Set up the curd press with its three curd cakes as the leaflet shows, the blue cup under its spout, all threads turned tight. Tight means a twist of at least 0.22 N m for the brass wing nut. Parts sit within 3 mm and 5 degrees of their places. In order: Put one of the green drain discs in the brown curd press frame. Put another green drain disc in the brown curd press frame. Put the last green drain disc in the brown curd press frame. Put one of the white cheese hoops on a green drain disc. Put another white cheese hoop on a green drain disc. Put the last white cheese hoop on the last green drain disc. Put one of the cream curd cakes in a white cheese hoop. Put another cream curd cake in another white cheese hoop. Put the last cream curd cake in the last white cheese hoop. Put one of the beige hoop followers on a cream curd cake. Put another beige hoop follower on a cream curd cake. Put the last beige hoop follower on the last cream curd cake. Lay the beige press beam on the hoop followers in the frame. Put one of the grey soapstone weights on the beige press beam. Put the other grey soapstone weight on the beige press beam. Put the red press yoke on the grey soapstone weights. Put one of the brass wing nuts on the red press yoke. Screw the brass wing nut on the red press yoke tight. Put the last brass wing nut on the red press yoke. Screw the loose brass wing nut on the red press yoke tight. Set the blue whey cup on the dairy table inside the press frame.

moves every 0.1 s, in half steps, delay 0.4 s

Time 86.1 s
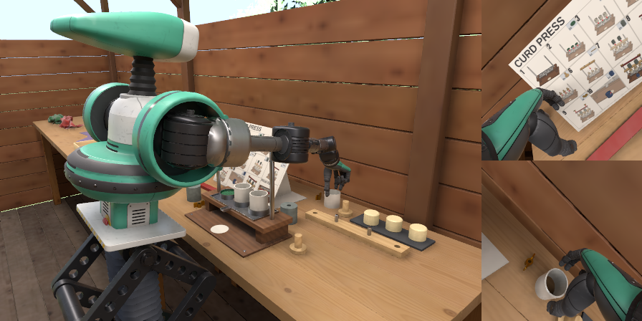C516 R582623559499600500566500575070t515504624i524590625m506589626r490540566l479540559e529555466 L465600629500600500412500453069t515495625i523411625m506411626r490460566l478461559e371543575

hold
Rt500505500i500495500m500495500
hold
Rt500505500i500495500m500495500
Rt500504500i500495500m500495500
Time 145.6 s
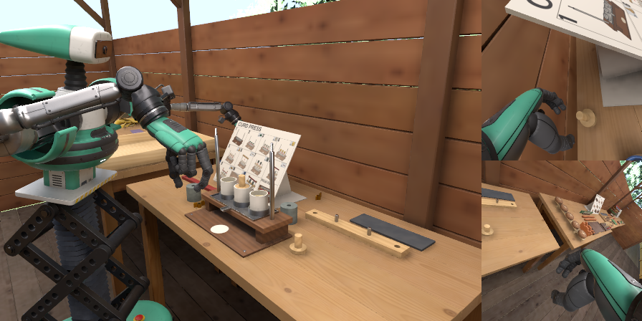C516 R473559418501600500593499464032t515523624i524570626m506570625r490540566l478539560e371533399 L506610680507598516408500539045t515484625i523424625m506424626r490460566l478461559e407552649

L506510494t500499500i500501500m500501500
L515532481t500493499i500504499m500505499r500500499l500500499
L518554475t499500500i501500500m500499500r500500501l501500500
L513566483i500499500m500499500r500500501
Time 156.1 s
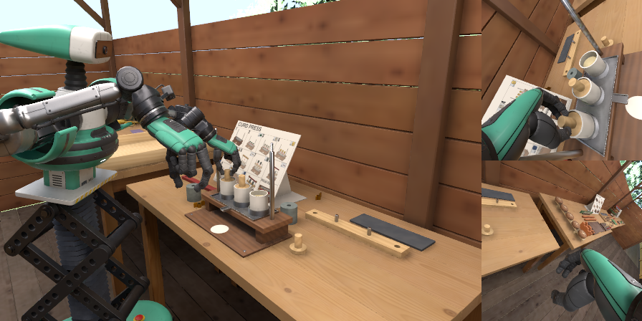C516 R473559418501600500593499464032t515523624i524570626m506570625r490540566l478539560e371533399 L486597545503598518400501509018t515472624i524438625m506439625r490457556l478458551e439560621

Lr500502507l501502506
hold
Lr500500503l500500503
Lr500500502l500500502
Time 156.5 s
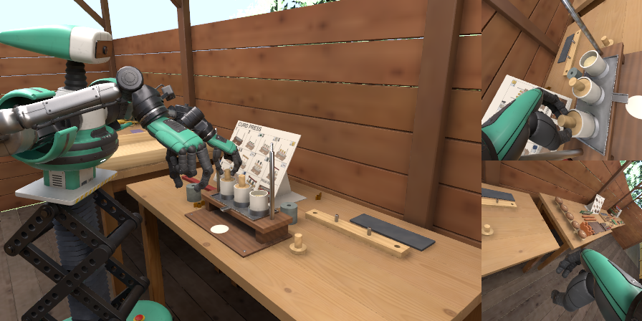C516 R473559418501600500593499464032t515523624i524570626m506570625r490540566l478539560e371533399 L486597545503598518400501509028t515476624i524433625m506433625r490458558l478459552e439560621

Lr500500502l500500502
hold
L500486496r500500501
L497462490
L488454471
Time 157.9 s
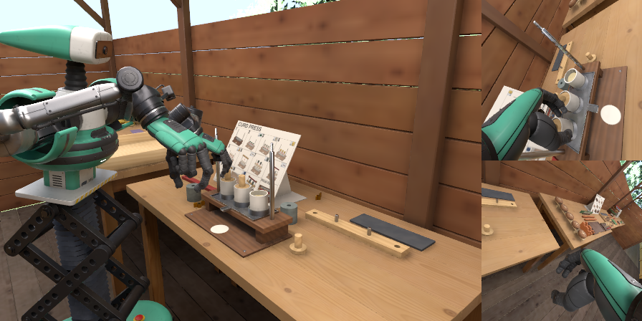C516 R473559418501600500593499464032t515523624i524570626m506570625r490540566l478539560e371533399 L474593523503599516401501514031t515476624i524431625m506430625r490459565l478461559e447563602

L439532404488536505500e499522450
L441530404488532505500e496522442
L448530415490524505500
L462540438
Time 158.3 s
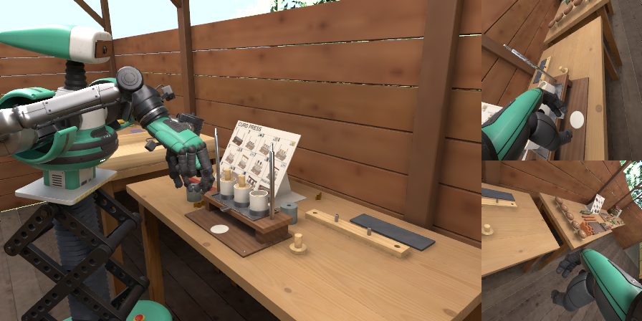C516 R473559418501600500593499464032t515523624i524570626m506570625r490540566l478539560e371533399 L461600503503600507406501534031t515476624i524431625m506430625r490459565l478461559e448568591

L480534463498504500500
L491520487
hold
hold
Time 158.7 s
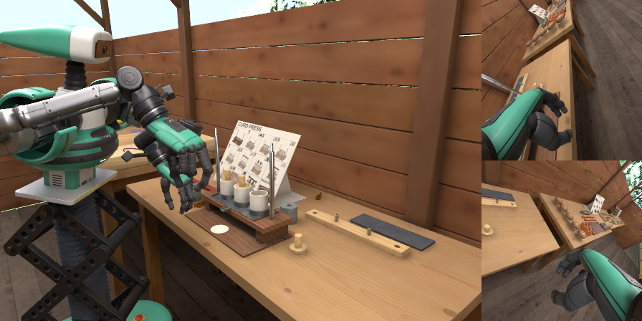C516 R473559418501600500593499464032t515523624i524570626m506570625r490540566l478539560e371533399 L449607485500600500415500552031t515476624i524431625m506430625r490459565l478461559e447572580

hold
hold
B501496505
B503487514
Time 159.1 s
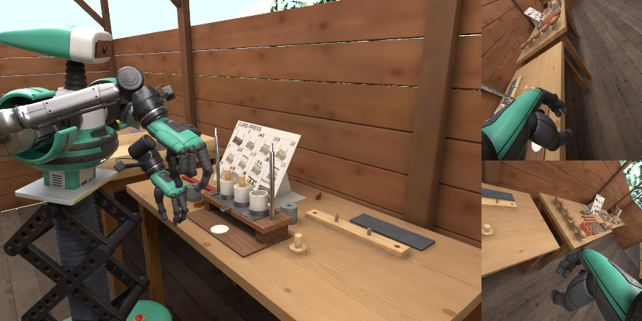C516 R473559418501600500593499464032t515523624i524570626m506570625r490540566l478539560e371533399 L447610482500600500415500553031t515476624i524431625m506430625r490459565l478461559e446574578

B506477526
B509468537
B511460547
B514453556
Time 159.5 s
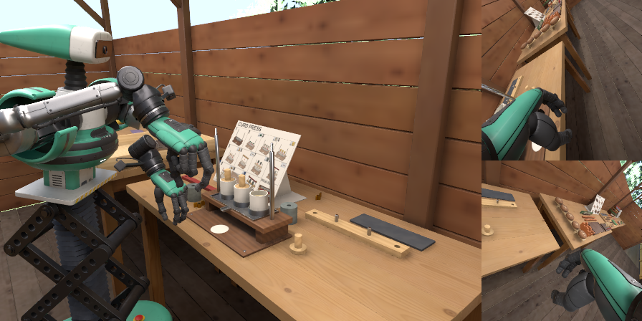C516 R475559419501600499594499466032t515523624i524570626m506570625r490540566l478539560e374533397 L448610482501600499414501551031t515476624i524431625m506430625r490459565l478461559e445574578

B516447564
B518441571
B519436576
B521433579
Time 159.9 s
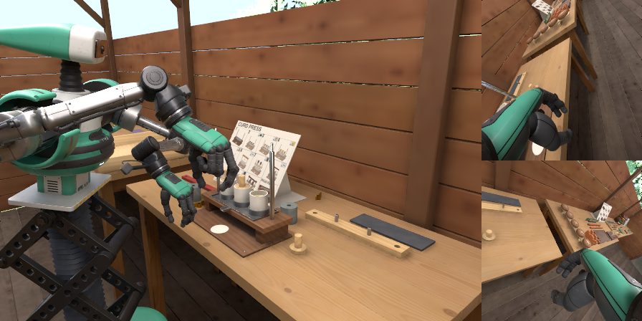C516 R490559417501600500597499478032t515523624i524570626m506570625r490540566l478539560e392533384 L456610477501600500408501540031t515476624i524431625m506430625r490459565l478461559e441574572

B522432581
L502500500 B522432581
B521434579
B520437576
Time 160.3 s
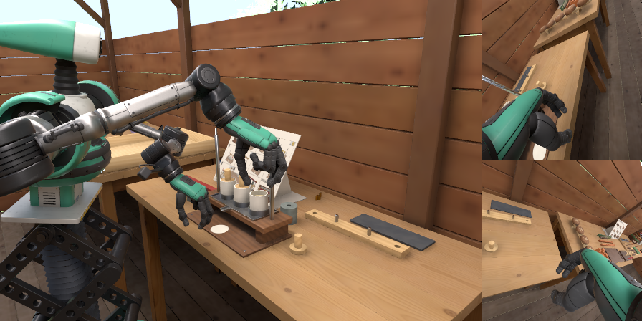C516 R512559420501600500600499495032t515523624i524570626m506570625r490540566l478539560e417533372 L467610473501600500403501523031t515476624i524431625m506430625r490459565l478461559e436574565

B518441571
B516446565
B514452557
B511459548
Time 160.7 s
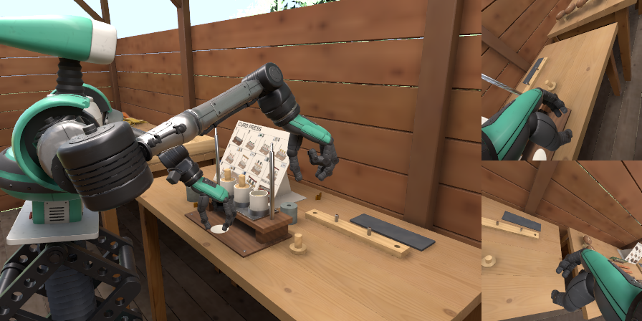C516 R541559430501600500598499521032t515523624i524570626m506570625r490540566l478539560e466533359 L485610470501600500400501498031t515476624i524431625m506430625r490459565l478461559e431574550

B508468537
B506478526
B504487515
hold
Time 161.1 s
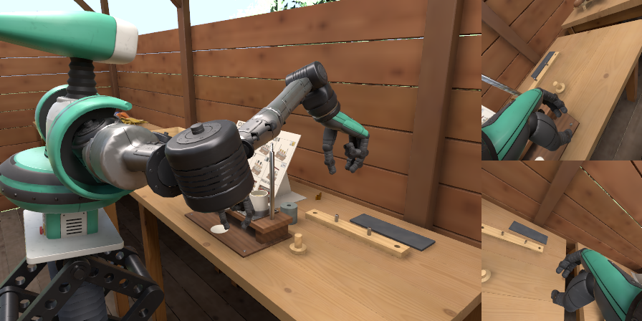C516 R558560441501600500593499536032t515523624i524570626m506570625r490540566l478539560e496533358 L496610470500600500402500482031t515476624i524431625m506430625r490459565l478461559e430574541

hold
hold
hold
hold
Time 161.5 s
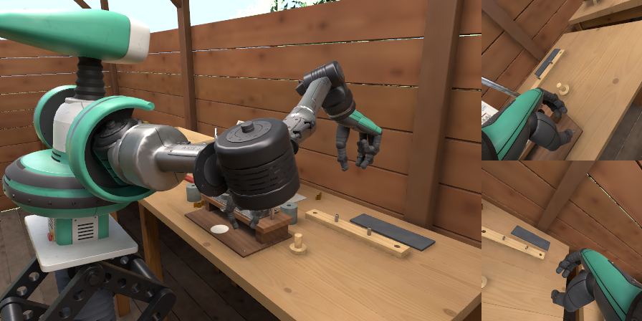C516 R564560445501600500591499541032t515523624i524570626m506570625r490540566l478539560e505533359 L500610471500600500403500476031t515476624i524431625m506430625r490459565l478461559e430574538

hold
hold
hold
L514498501t500502500i500498500m500498500
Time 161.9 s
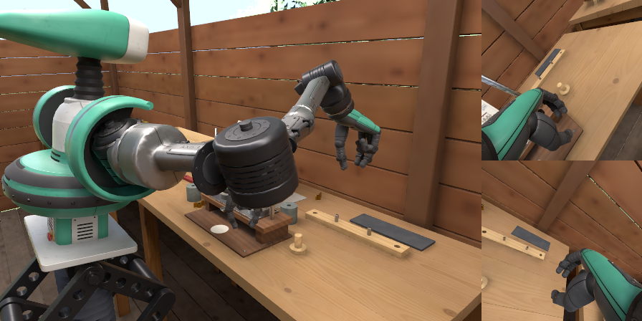C516 R563559445501600500591499541032t515523624i524570626m506570625r490540566l478539560e505533359 L500610471501600500403501477031t515476624i524431625m506430625r490459565l478461559e430574538

L536496504
L567494506i500498500
L589496510
L605494517500502500500
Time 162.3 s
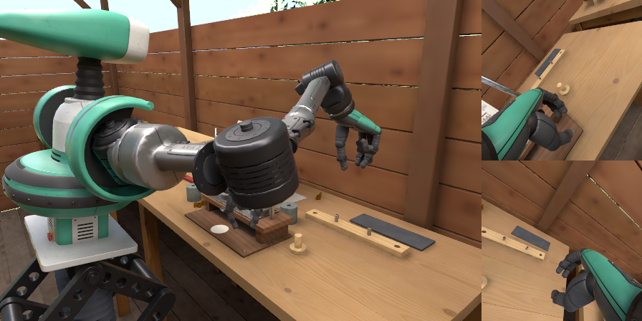C516 R563559445501600500591499541032t515523624i524570626m506570625r490540566l478539560e505533359 L500610471501600500403501476032t515476624i524430625m506429625r490459565l478461559e430573538

L608492525e538474467
L602490533e534470470
L592494534e532464474
L570502527e527464482
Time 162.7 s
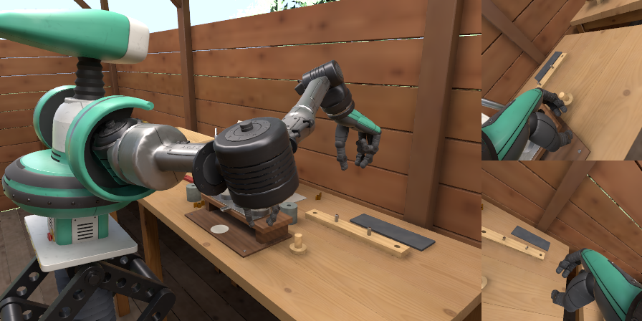C516 R563559445501600500591499541032t515523624i524570626m506570625r490540566l478539560e505533359 L517610473499600500403499477035t515478624i524428625m506428626r490459565l478461559e436571532

L547510519e519468489
L523508511e508482497
hold
hold
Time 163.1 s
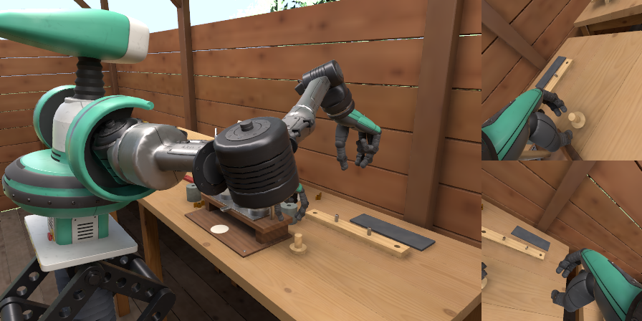C516 R563559445501600500591499541032t515523624i524570626m506570625r490540566l478539560e505533359 L535609479499600500403499478035t515478624i524428625m506428626r490459565l478461559e443564526

hold
hold
L502526500e500500498
L502552500e498510494
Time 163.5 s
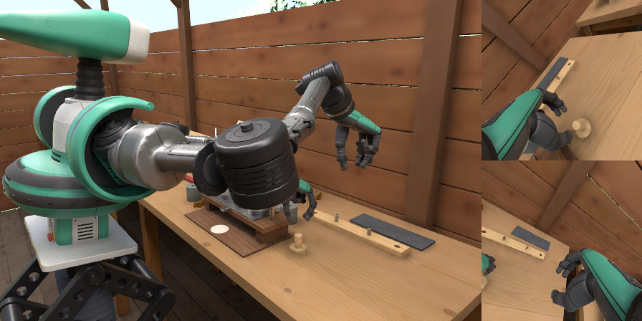C516 R563559445501600500591499541032t515523624i524570626m506570625r490540566l478539560e505533359 L538610480500600500403500477035t515478624i524428625m506428626r490459565l478461559e445562526

L500566500e495520492
L498564502
L498552502
L500538500
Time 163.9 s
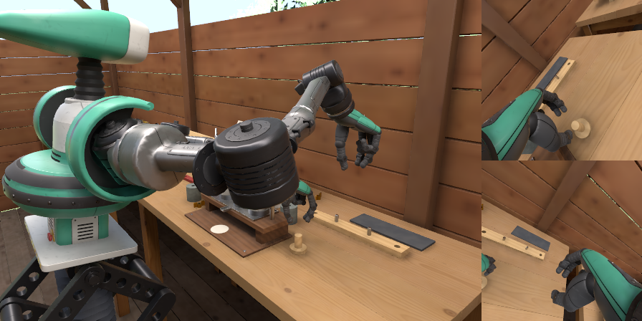C516 R563559445501600500591499541032t515523624i524570626m506570625r490540566l478539560e505533359 L539615480500600500403500478035t515478624i524428625m506428626r490459565l478461559e445562525

L500520498
hold
hold
hold
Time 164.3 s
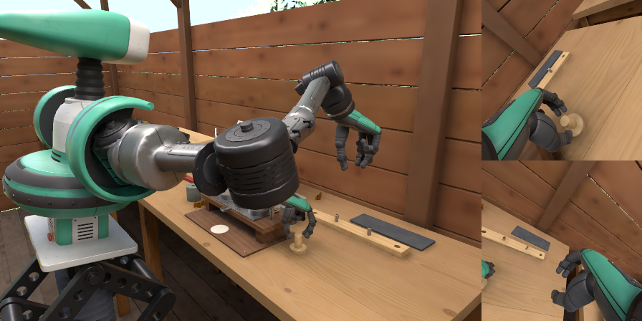C516 R563559445501600500591499541032t515523624i524570626m506570625r490540566l478539560e505533359 L538625480500600500403500477035t515478624i524428625m506428626r490459565l478461559e444566524

Lt500495500i500505500m500505500
hold
Lt500495500i500505500m500505500
Lt500496500i500505500m500506500
Lt500496500i500505500m500505500
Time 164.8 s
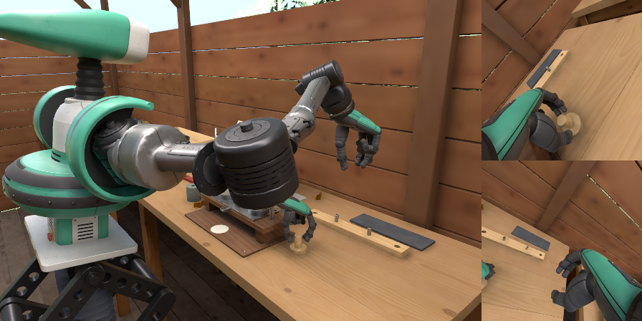C516 R563559445501600500591499541032t515523624i524570626m506570625r490540566l478539560e505533359 L539627480500600500403500477033t515477624i524429625m506429626r490459565l478461559e444567523

Lt500496500i500505500m500506500
Lt500496500i500505500m500506500
Lt500501500i500501500m500501500
Lt501494498i499502499m500503498
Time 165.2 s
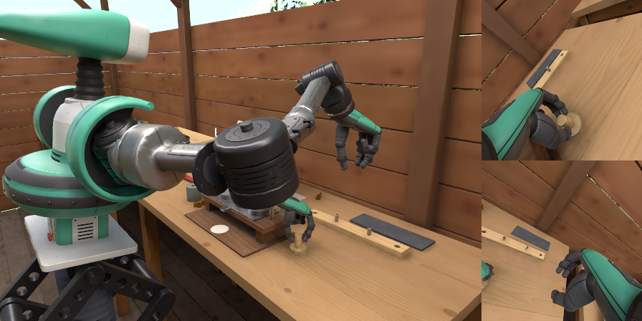C516 R563559445501600500591499541032t515523624i524570626m506570625r490540566l478539560e505533359 L539627480500600500403500477020t515471624i524436625m506436626r490459565l478461559e444567523

Lt501486496i499505498m500505497r500500497l501500497
Lt502482494i499507497m500508496
Lt501484495r500500497
L498488500t501484495i498508497m499508496r500500497l501500498
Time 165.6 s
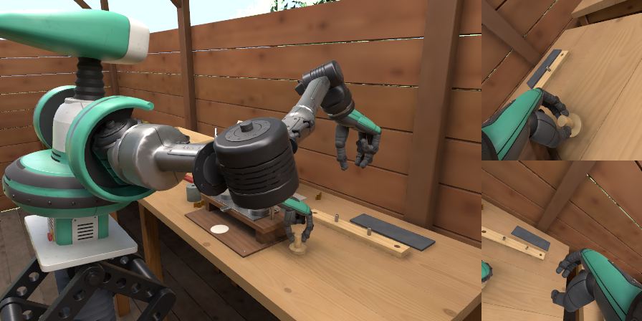C516 R563559445501600500591499541032t515523624i524570626m506570625r490540566l478539560e505533359 L539626480500600500403500477017t515471624i524439625m506439626r490459565l478461559e444567523

L498470500i498508498l500500498
L490444495r500500497l500500498
L473422488500502500500m500508497r500500497l500500498e496470528
L452416477500504500500e492468537
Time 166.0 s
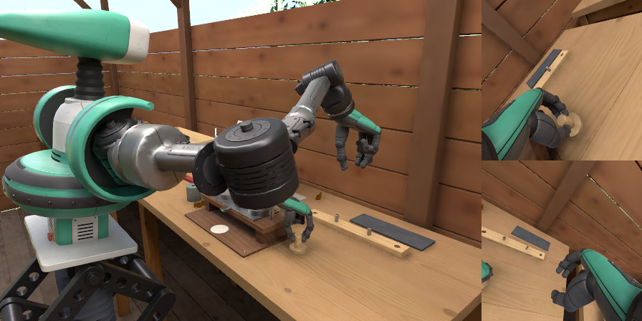C516 R563559445501600500591499541032t515523624i524570626m506570625r490540566l478539560e505533359 L538627480500600500403500477014t515468624i524439625m507439625r490459562l479461556e444567523

L434424468500506500500r500499498l500499498e486474537
L418438471500508502500e479484542
L409442486500508502500e469484550
L404450508500508502500r499499499l500499499e460486561
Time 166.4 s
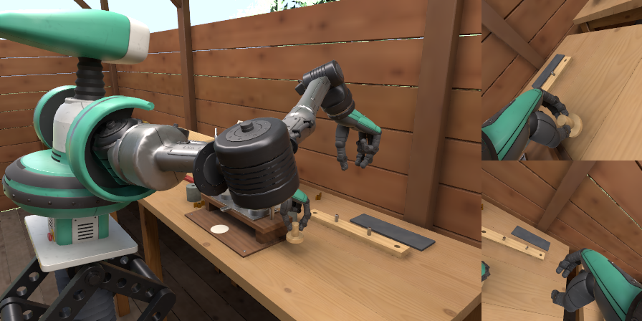C516 R563559445501600500591499541032t515523624i524570626m506570625r490540566l478539560e505533359 L535614478501600500402501478014t515468624i524439625m506440625r490460559l479461554e443564526

L406450530500510502500e446486568
L411456550500510502500e435486570
L418458564500510502500r500499499l500499499e425482571
L429460573500510504500e420482567
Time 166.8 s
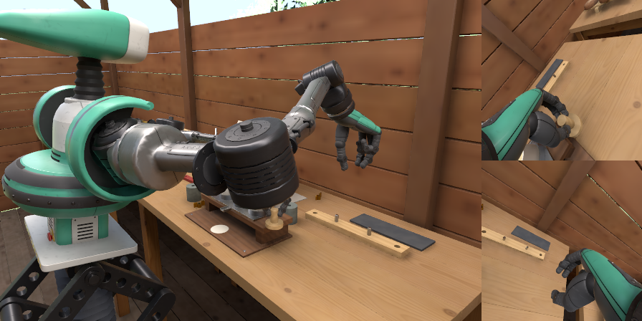C516 R563559445501600500591499541032t515523624i524570626m506570625r490540566l478539560e505533359 L518602474501600500401501483014t515468624i524439625m506440625r490459557l479460552e439560535

L447460582500510504500e418480560
L479464584500508502500e431480545
L517472581500508502500e458482525
L549482573500506502500e487488509
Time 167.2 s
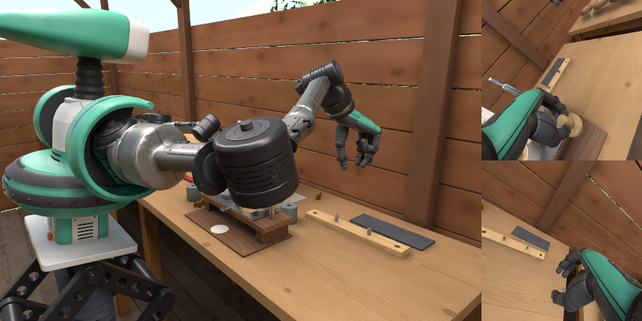C516 R563559445501600500591499541032t515523624i524570626m506570625r490540566l478539560e505533359 L501593485502600500401502490014t515468624i524439625m506440625r490458556l478458551e427557549

L568492564500506502500e510492497
L563504548e518498493
L544516533500502500500
L523516518
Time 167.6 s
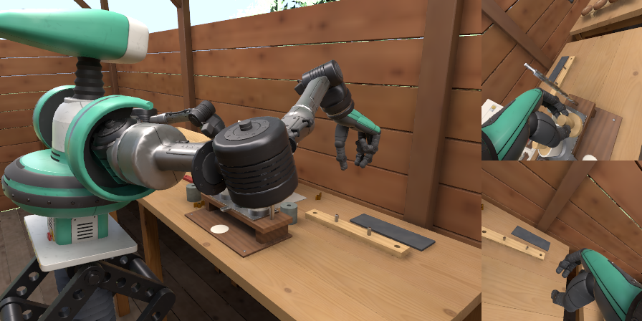C516 R563559445501600500591499541032t515523624i524570626m506570625r490540566l478539560e505533359 L501586503500600500400500496014t515468624i524439625m506440625r490457556l478458551e414552559

L509510507
hold
hold
hold
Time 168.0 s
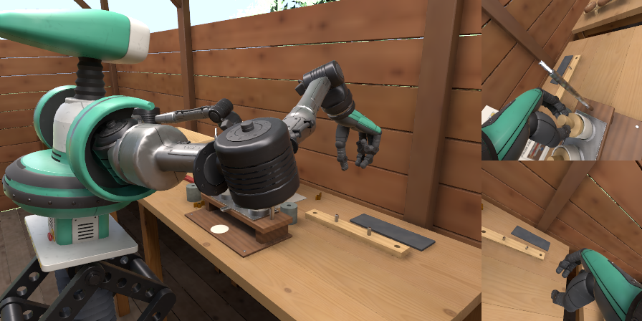C516 R563559445501600500591499541032t515523624i524570626m506570625r490540566l478539560e505533359 L511588510499600500400499498014t515468624i524439625m506440625r490457556l478458551e416553557

L498510500498500496500
L498518500496500494500
L498520500
L500514500
L500512500
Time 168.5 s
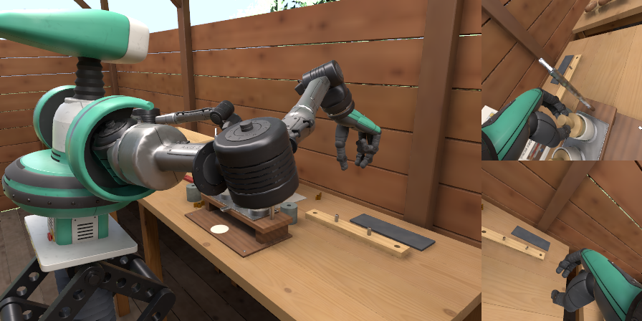C516 R563559445501600500591499541032t515523624i524570626m506570625r490540566l478539560e505533359 L511589511500600500400500498014t515468624i524439625m506440625r490457556l478458551e416554557

L500512500
L498512500
L496512502
L496512502
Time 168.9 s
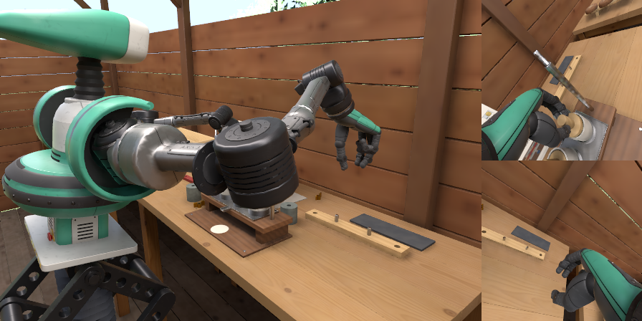C516 R563559445501600500591499541032t515523624i524570626m506570625r490540566l478539560e505533359 L511593511502600498400502498014t515468624i524439625m506440625r490457556l478458551e414556558

L496510502
L498506500
hold
hold
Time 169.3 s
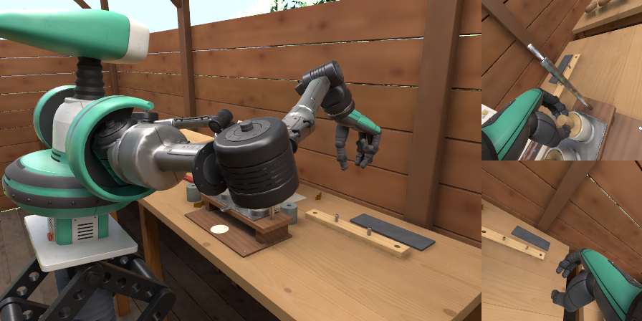C516 R563559445501600500591499541032t515523624i524570626m506570625r490540566l478539560e505533359 L511595511502600498400502498014t515468624i524439625m506440625r490457556l478458551e414557558

hold
R505520520500498500500t500495500i499505500m500506500 Lt500492498i499504499m500504499
R513542539500496500500t500489500i499511500m500511500 Lt501500500i500501500m500501500
R520564561500494500500t500487500i500513499m500513500 Lt500501500i500499500m500499500
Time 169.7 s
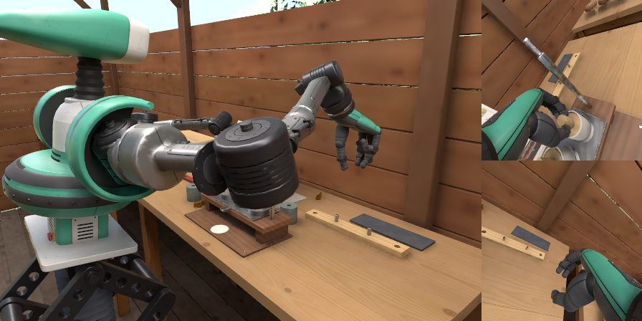C516 R563559445501600500591499541032t515523624i524570626m506570625r490540566l478539560e505533359 L511596511502600498400502498014t515468624i524439625m506440625r490457556l478458551e413557558

R525574571500490500500 Lt500501500i500498500m500498500
R527580576500488500500i500504500 Lt500501500i500498500m500498500
R527580576502488498500 L500494500t500502500i500497500m500497500
R527578578502488498500 L498474506t500509500i500492500m500491500r500500503l500502503
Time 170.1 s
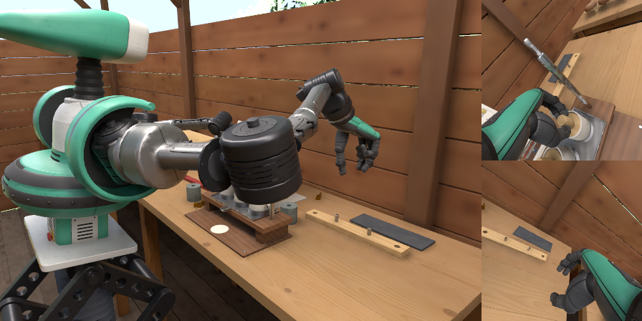C516 R565566452501600500590499543051t515514624i523580626m506580625r490540566l478539560e508532363 L511596511502600498400502498017t515470624i524438626m506439626r490457556l478458551e413557558

R527578578502488498500e531508574 L497452518t500514500i500487500m500486500r500501504l500501503
R529576578502488498500e527506578 L493444549t500517500i500483500m500483500r500502507l501502506
R529576578502488498500e523516581 L491450577t500518500i500482500m500482500l501501503
R529576580500488498500 L489464599t500512500r500499503
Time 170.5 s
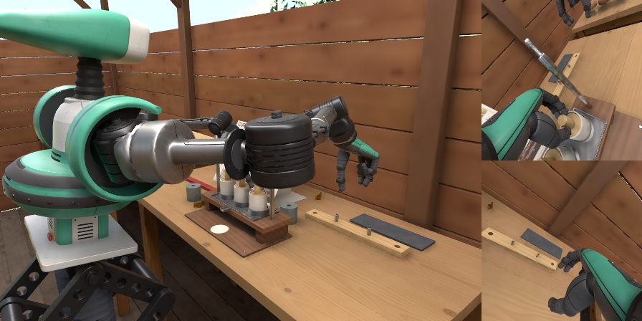C516 R571583467500600500586500551060t515510624i524584626m506584625r490540566l478539560e515533376 L511595511502600498400502498025t515473624i524433626m506434626r490457557l478458551e413557558

R528578582500488498500 L487476607r500500502l500500502
R527574580502490498500 L485486611r500500502e453488517
R525570573502492498500 L481492611500498500500e459490513
R520560557 L477496612r500501501l500500502e457492511
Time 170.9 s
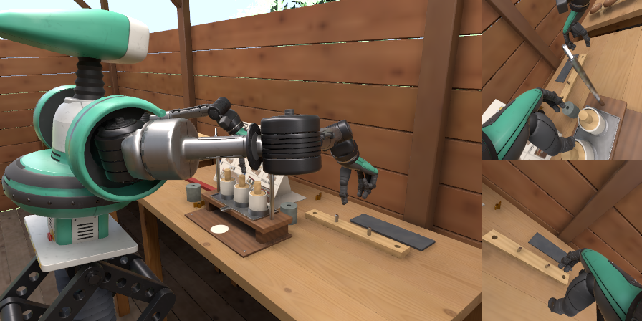C516 R576597481500600500582500557060t515510624i524584626m506584625r490540566l478539560e520535388 L510585522502600498400502498063t515492624i524414626m506414626r490459563l478460556e410553560

R513548541 L469502608r500501501
R505528522 L457512601l501500501
L444520592502502502500
L431530577
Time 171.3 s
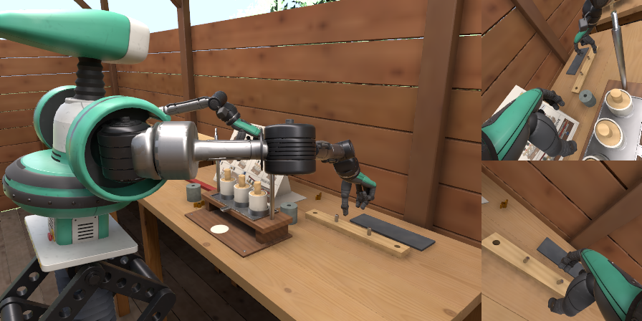C516 R582612497500600500578500563060t515510624i524584626m506584625r490540566l478539560e522542407 L507583545502600498400502498070t515496624i524411626m506411626r490459565l478460558e401551564

R500498498 L418536564502496502500
L407540550500490502500
L402538541500484502500
L398534533500480502500
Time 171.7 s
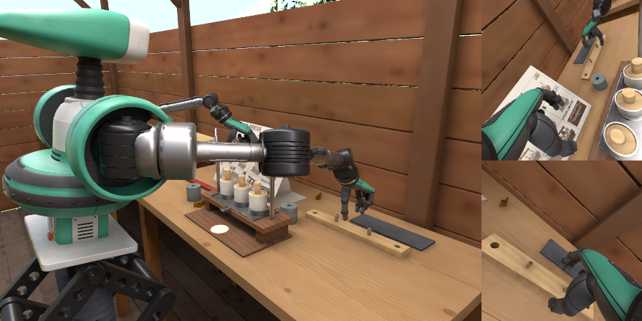C516 R583617501500600500578500563060t515510624i524584626m506584625r490540566l478539560e521546415 L496587567502600499400502499070t515496624i524411626m506411626r490460566l479460559e387551566

L396532529500478502500
L394530527500480502500
L395530523500486500500
L399532521500492500500
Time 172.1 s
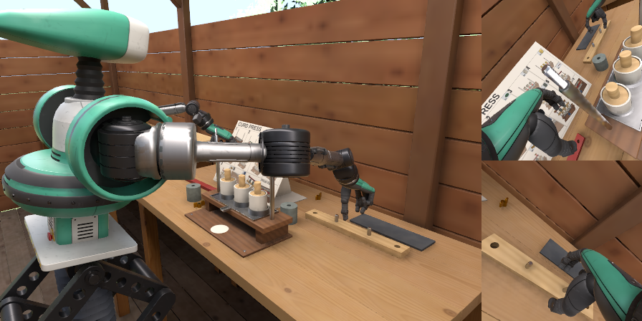C516 R583617501500600501578499563060t515510624i524584626m506584625r490540566l478539560e521546415 L476595576501600500401501489070t515496624i524411626m506411626r490460566l479460559e368551565

L405536520
L427538515
L453536509
L480522503
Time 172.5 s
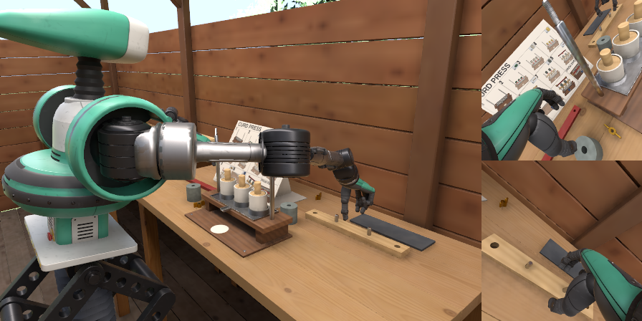C516 R583617501500600501578499563060t515510624i524584626m506584625r490540566l478539560e521546415 L458600581501600500402501478070t515496624i524411626m506411626r490460566l479460559e353546561

L492510503
L500500500
hold
hold
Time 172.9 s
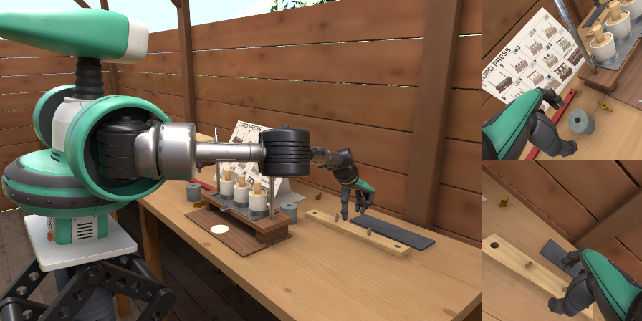C516 R583617501500600501578499563060t515510624i524584626m506584625r490540566l478539560e521546415 L444608584501600500402501478070t515496624i524411626m506411626r490460566l479460559e342540555

hold
R505522514
R508544526
R506562526
R503562514
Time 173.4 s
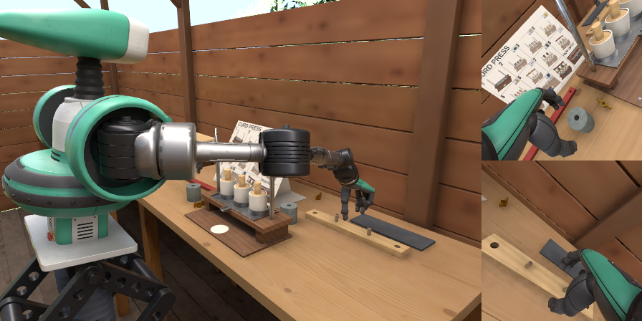C516 R583617501500600501578499563060t515510624i524584626m506584625r490540566l478539560e521546415 L444608584501600500402501478070t515496624i524411626m506411626r490460566l479460559e342540555

R500554504
R500538500
R500520500
hold
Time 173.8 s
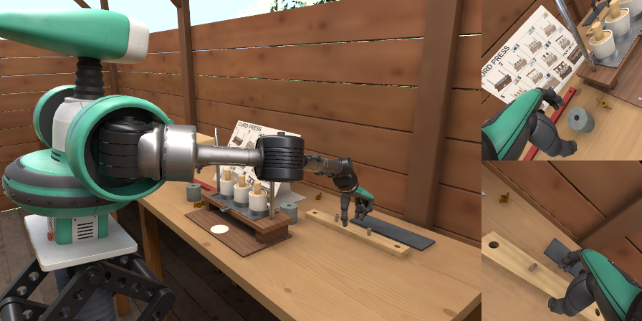C516 R584628505500600500578500563060t515510624i524584626m506584625r490540566l478539560e518553423 L444608584501600500402501478070t515496624i524411626m506411626r490460566l479460559e342540555

hold
hold
Rt500506500i500496500m500495500
hold
